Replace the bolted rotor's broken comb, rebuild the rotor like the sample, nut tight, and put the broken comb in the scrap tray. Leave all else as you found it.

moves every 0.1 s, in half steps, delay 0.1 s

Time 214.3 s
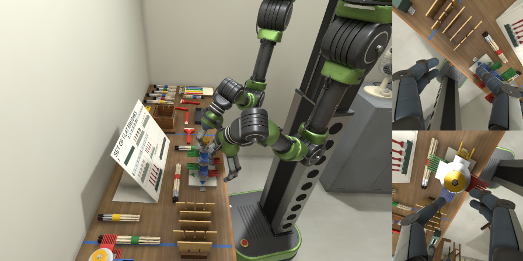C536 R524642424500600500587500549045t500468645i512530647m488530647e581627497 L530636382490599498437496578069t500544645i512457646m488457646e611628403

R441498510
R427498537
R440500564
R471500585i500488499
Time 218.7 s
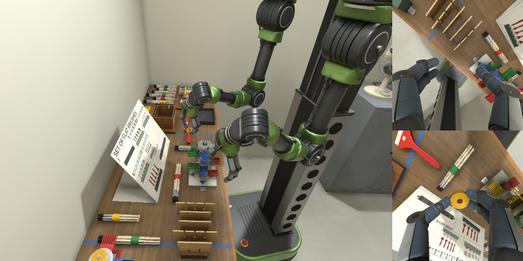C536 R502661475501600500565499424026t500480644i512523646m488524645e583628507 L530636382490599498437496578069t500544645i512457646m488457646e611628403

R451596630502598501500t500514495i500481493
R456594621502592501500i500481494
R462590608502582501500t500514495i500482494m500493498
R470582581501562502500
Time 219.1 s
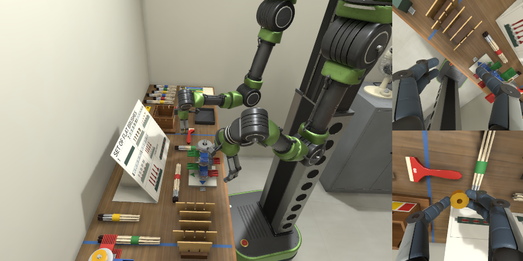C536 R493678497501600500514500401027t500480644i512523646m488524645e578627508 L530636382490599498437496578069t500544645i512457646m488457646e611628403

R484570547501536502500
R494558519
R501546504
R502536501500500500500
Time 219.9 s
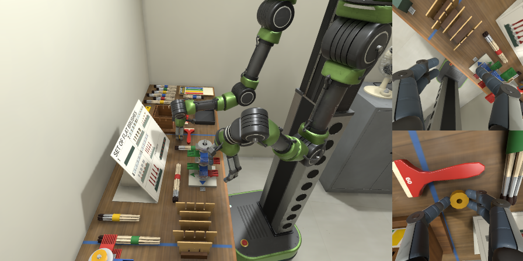C536 R490695505500600500492500400028t500479645i512523646m488524645e572626508 L530636382490599498437496578069t500544645i512457646m488457646e611628403

Rt500498500i500503500m500503500
Rt500497499i500503499m500504499 L495496524500502500500
Rt500493500i500505500m500505500 L483490566501506496500
R502496501t500493501i500504500m500504501 L469486612504510495500
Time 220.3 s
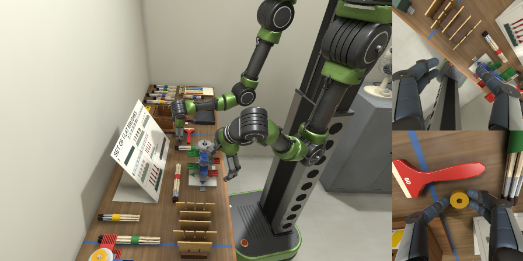C536 R490696505500600500492500400034t500476644i512526647m488528645e572626508 L529636384490600498438496578069t500544645i512457646m488457646e611628403

R502490501t500494501m500501501 L461484645504512493500
R502478501 L460488663504514493500
R502466501m500499501 L462496670502516492500
R502454501 L473512661502518492500
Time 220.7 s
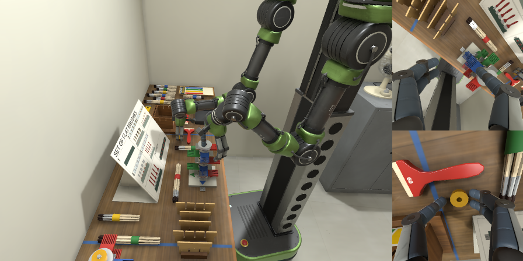C536 R490693505500600500492500400043t500470645i512529647m488530646e572626508 L523634408495600500443497582069t500544645i512457646m488457646e606628404

R502444501 L487530644500518492500
R502450501 L497534608500516492500
R502466501 L502524563
hold
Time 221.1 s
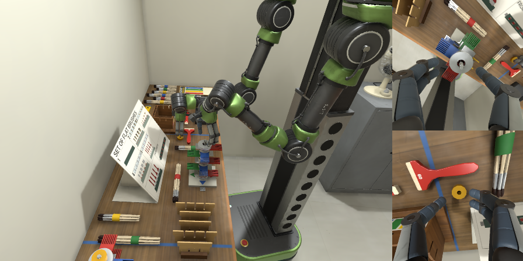C536 R490685505500600500492500400043t500469645i512530647m488530647e573626508 L520638431500600499452501587069t500544645i512457646m488457646e602628406

hold
hold
hold
hold
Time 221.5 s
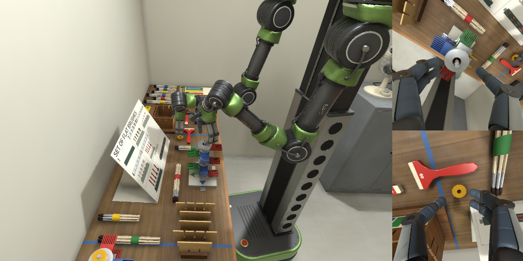C536 R490684505500600500492500400043t500469645i512530647m488530647e573626508 L520639432500600500452500588069t500544645i512457646m488457646e601628407

hold
L502500499
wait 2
L501516498
L501532498
L502542499
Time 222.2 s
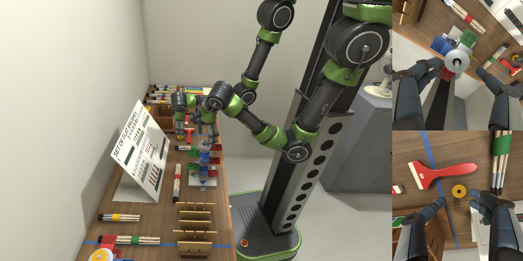C536 R490684505500600500492500400043t500469645i512530647m488530647e573626508 L520640432501600500452500588069t500544645i512457646m488457646e602628407

L502538499
L502528499
L502520499t500496500i500505500m500505500
L502512501t500495500
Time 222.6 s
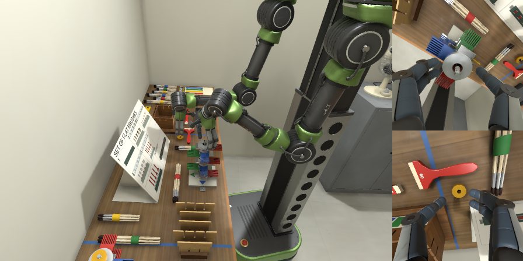C536 R490684505500600500492500400043t500469645i512530647m488530647e573626508 L520647432501600500452500588069t500544645i512457646m488457646e605628406

Lt500495500i500505500m500505500
Lt500495500i500505500m500505500
Lt500495500i500505500m500505500
Lt500499500i500501500m500501500
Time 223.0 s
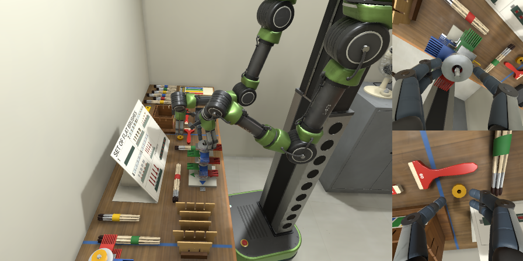C536 R490684505500600500492500400043t500469645i512530647m488530647e573626508 L520648432500600500452500588057t500538645i512463646m488463646e606628406

Lt500491498i500507499m500507499
Lt500480495i500515497m500515497
Lt500472491i500521495m500521495
Rt500497501i500503501m500502501 Lt500475493m500520496
Rt500487503i500513503m500513503 Lt500474492i500522495m500522495
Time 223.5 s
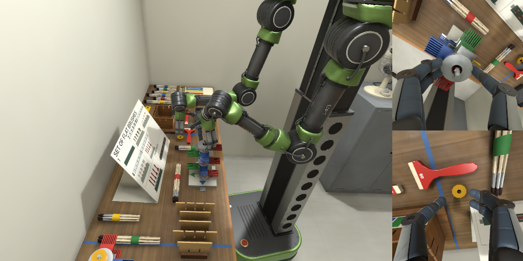C536 R490684505500600500492500400043t500469645i512530647m488530647e573626508 L520648432500600500452500588051t500534644i512466646m488466646e606628406

Rt500474504i500529503m500524503 Lt500475493
Rt500466501i500533501m500536500
Rt500469498i500531497m500533497
Rt500479496i500520496
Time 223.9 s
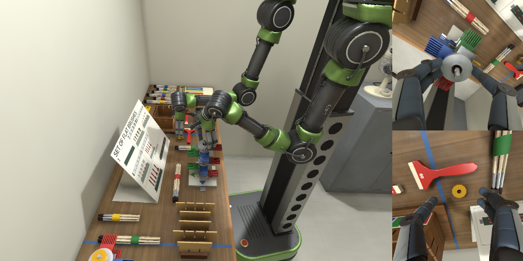C536 R490684505500600500492500400090t500446650i512554651m488552650e573626508 L520648432500600500452500588051t500534644i512466646m488466646e606628406

hold
hold
hold
R513488491490512505500t500508500i500492500m500492500 L502490499t500478495i500518497m500518497
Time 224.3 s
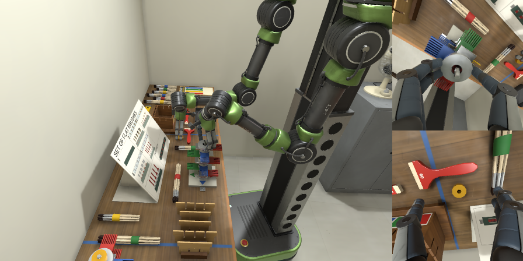C536 R490684505500600500492500400126t500426646i512574647m488573647e573626508 L520648432500600500452500588051t500534644i512466646m488466646e606628406

R524476482480524511500t500511500i500488500m500489500 L502480499t500481496i500516497m500516497
R536468475470534516500t500511500i500489500m500489500 L502464499t500483497i500515498m500515498
R544468471465542519500t500510499i500490499m500490499 L502448501t500485498i500514498m500513498
R550474465461548520500t500510499i500489499m500490499 L502434501t500486498i500513498
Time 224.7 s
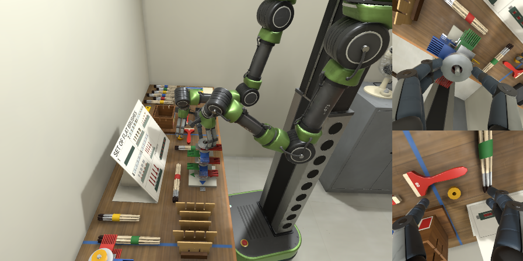C536 R494681502493599489479487403108t500437646i512562647m488562647e577627510 L520644432500600500452500588051t500534645i512466646m488466646e605628406

R551482461460556522500t500511500i500489500m500490500 L501426498t500486498i500512498m500512498
R553490455463564520500t500512500i500488500m500488500 L489434486500492500500t500487498i500511498m500511498
R552494451465572519500t500512497i500487495m500488497 L477452470500484500500t500488498i500510498m500510498
R551494446469580514500t500511494i500488493m500488494 L461488449500476500500
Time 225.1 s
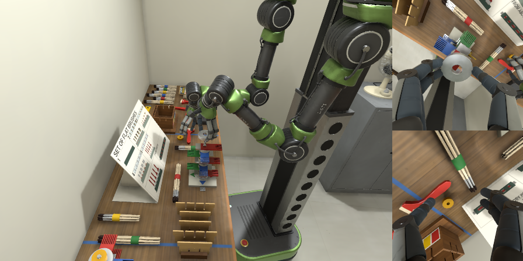C536 R502678495474593473452463421081t500450646i512548647m488549647e590628513 L519633431500600500450500587052t500535645i512466646m488466646e598627407

R549492441472586510500t500513487i500487485m500488487 L446518430500470500500m500509498
R548486437476590505500t500513487i500489488m500488487 L435546416500464500500t500489498
R546480436477594501500t500503500i500499500m500498500 L427562408499460502500
R544470436478594498500t500510496i500494498m500493498 L422572402498458501500
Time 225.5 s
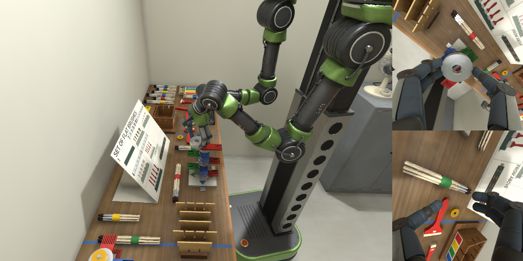C536 R509676484455586477424449460049t500466633i512531632m488532634e602628516 L509636419501600500436500576052t500535645i512466646m488466646e594626406

R544460436479594494500t500502497i500501499m500499498 L419578399498458501500
R542450435481592488500t500508495i500494496m500494496 L418582397498458501500
R540444435482590484500t500512494i500490496m500491496 L416584396499458502500
R536436435482586482500t500498498i500500498m500500497 L418586395499458502500
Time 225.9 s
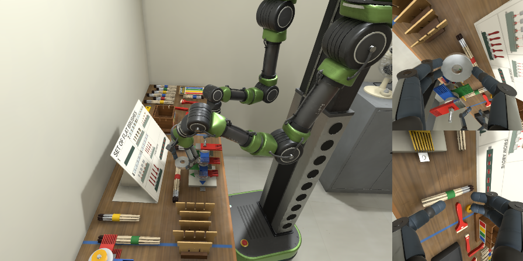C536 R516669474450586494414451512041t500472631i512529632m488529633e605627520 L495650402501600500419501558052t500535645i512466646m488466646e590625402

R532430434480582482500 L418586395499458502500
R529422436481578480500m500505499 L420588395498456501500
R529420438481572480500 L422588398498458501500
R527416437481568478500 L426590403498460501500
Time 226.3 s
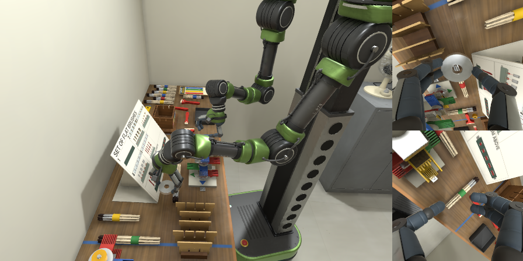C536 R522657463460591507426463556043t500469629i512530631m488529630e598628518 L481665384502600501407501536052t500535645i512466646m488466646e581622398

R525418436482562476500 L432590407499462504500
R520422431483558474500 L442588414499464504500
R515430427483556474500 L453586428497468503500
R511446422484554477500 L470576452
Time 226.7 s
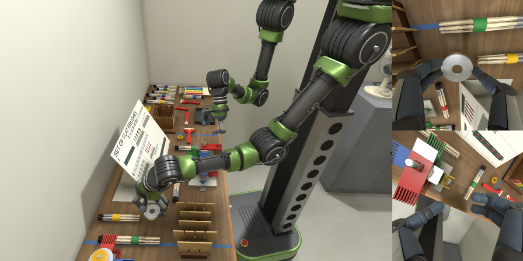C536 R526644451476597509448479583044t500469629i512530631m488530630e589628511 L470680368501600501401501515052t500535645i512466646m488466646e570617392

R505464420484554477500 L486566477498490501500
R495484426483554478500 L497552495
R484500435485556481500 L501542502
R472518454486552483500 L501530502499500502500
